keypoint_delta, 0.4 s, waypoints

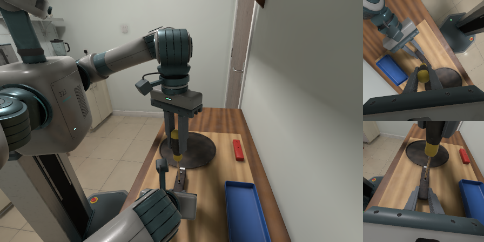R -24 456 346, 10 70 70, 99 0 -15, 29. L -19 298 386, 0 100 0, -80 0 60, 29. Base. Camera 505, -1 49 87, 100 2 0

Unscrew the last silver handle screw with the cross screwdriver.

R500499500528501494471501502 L502503498520500465480500537 B500500500
